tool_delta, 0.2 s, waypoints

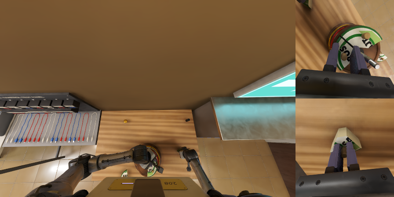R 302 961 -124, 0 100 0, -98 0 -21, 12. L 25 736 -146, 36 87 -35, -69 0 -73, 27. Base. Head 0 69. Camera 1878, 0 93 36, 100 0 0

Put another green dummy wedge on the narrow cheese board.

R500500500500500500488 L514490480500500500537 B500500500 E499500
